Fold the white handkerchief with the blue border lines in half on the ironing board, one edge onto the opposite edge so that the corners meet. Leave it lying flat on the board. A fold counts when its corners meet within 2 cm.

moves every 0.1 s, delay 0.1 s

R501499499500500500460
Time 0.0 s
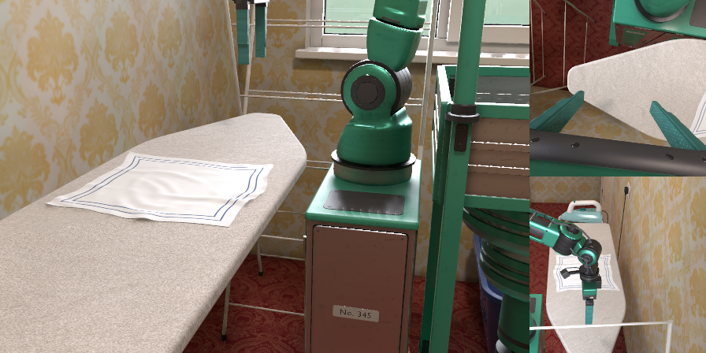C519 R495540588500600500473500404128e581435536

R494501493500497500460
R483504482500492500460
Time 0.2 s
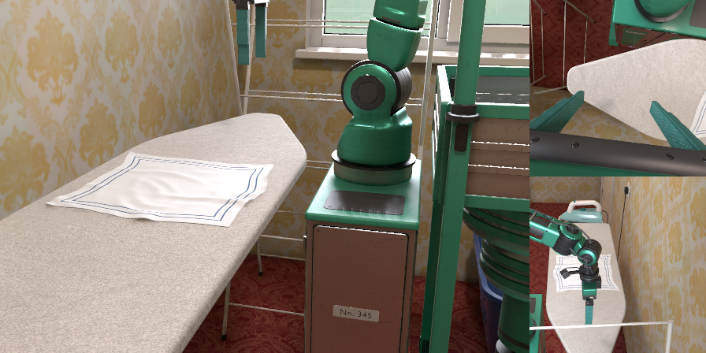C519 R495540588500600500473500404128e581435536

R472508472500488500500
R465510464500485500460
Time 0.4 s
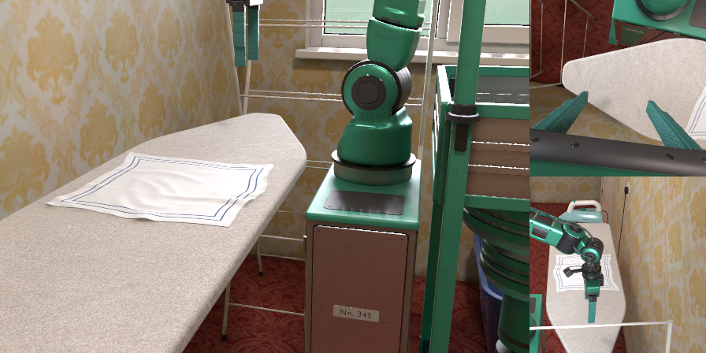C519 R490542583500600500480500402098e579435537

R462511462500484501472
R461512460500483501500
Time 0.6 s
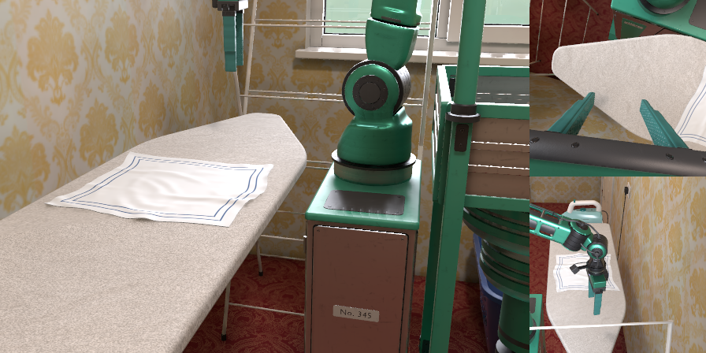C519 R482544576501600500491500400088e575434539

R462513462499483501500
R460515460499483501500
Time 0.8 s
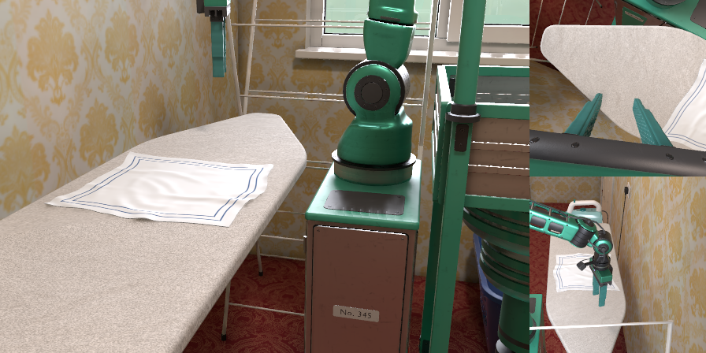C519 R474547568500600501502501400060e570434541

R461515461499483501500
R463515461500483501500
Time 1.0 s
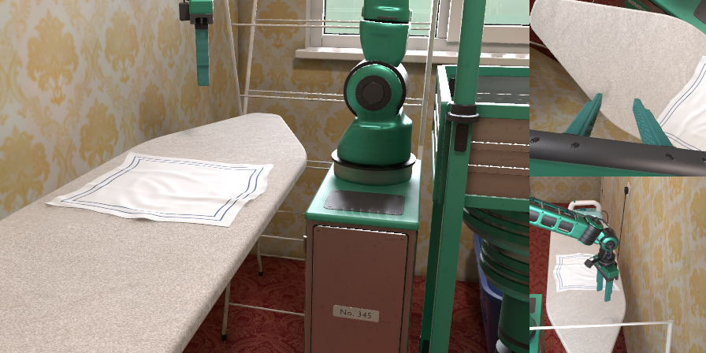C519 R466550560500600500515500401060e562433544

R463517463500484501500
R463519462500484501500
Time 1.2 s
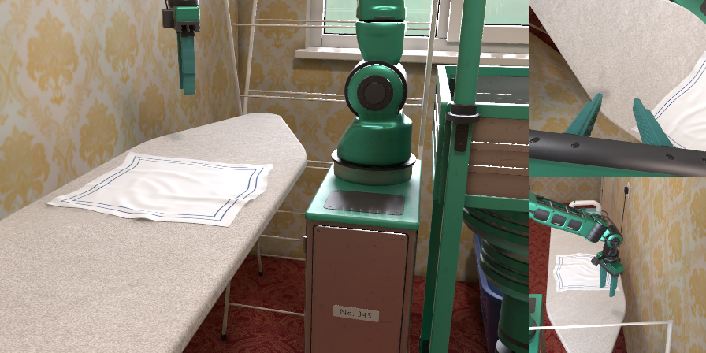C519 R458553553500600501526500404060e554434545

R463522463499483501500
R464524464499483500500
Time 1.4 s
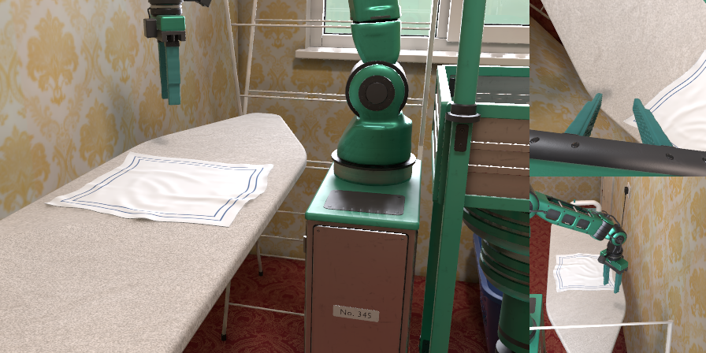C519 R450558545500600500537500407060e545435546

R467528468500484500500
R472532471500486501500
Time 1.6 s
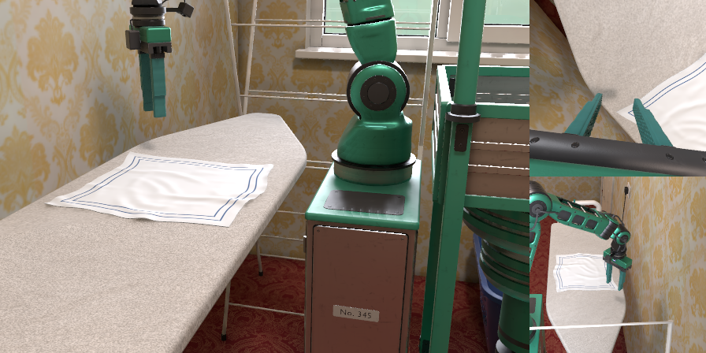C519 R442563538501600500548500412060e535437546

R480532479500490501500
R488529487
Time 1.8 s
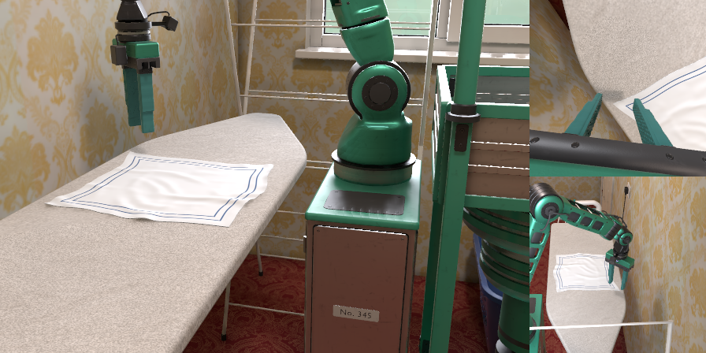C519 R437570532501600500556500417060e526440546

R495520494
hold
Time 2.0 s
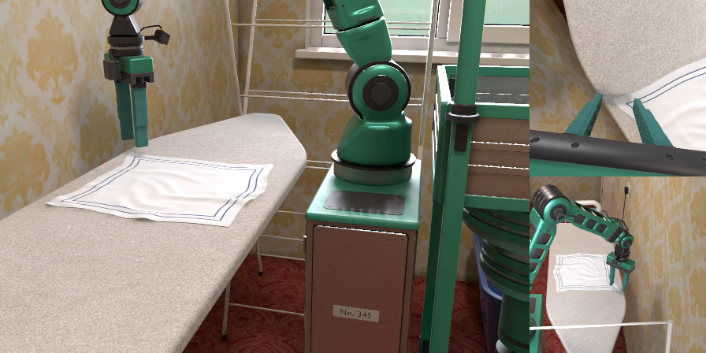C519 R435576530501600500558500419060e519442545

hold
hold
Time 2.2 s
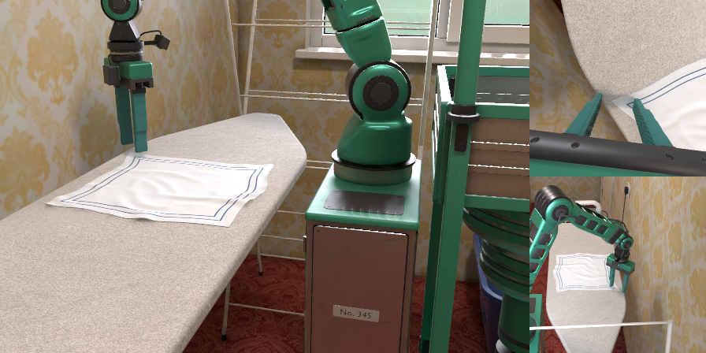C519 R435577530501600500558500419060e518443545

hold
hold
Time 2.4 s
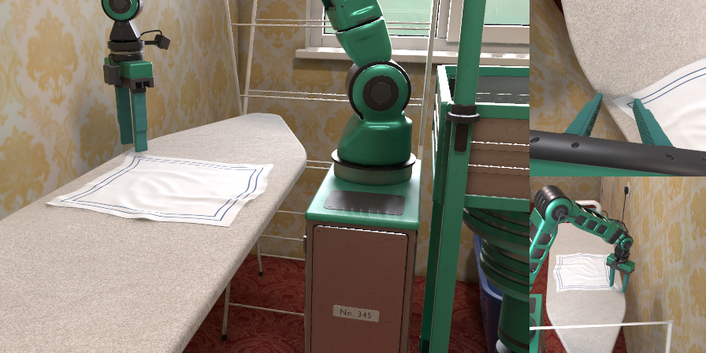C519 R435577530500600500558500419060e518443545

hold
R502498500
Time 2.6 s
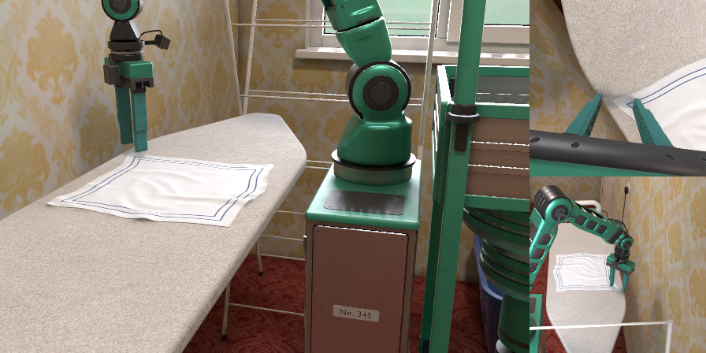C519 R435577530500600500558500419060e518443545

hold
hold
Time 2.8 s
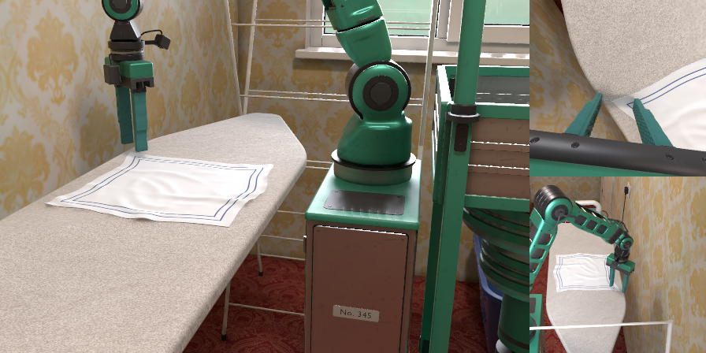C519 R435577530500600500558500419060e518443545

hold
R501499499500500501465
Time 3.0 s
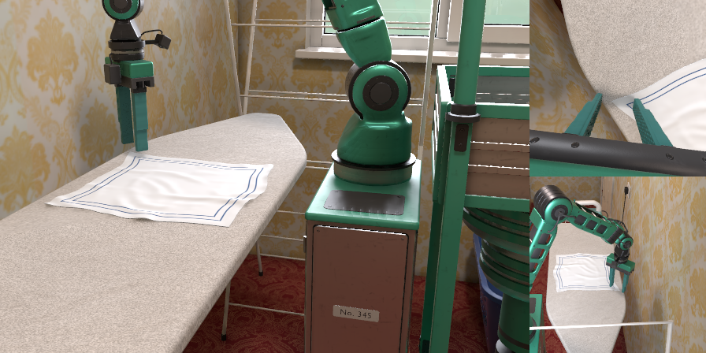C519 R435577530500600500558500419060e518443545

R499501499500502501500
R499503499500503500500
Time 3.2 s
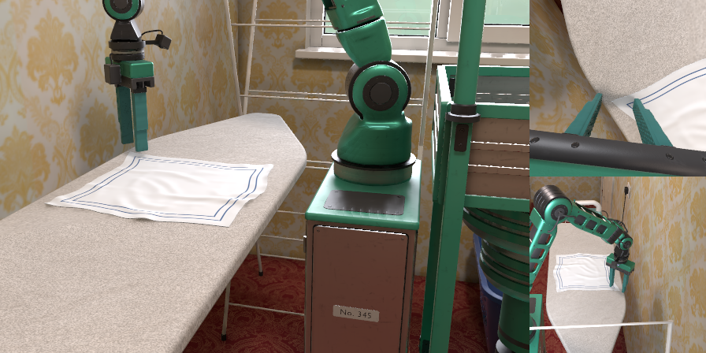C519 R435577530500600500558500418060e518443545

R498504499500503500500
R499504499500502500500
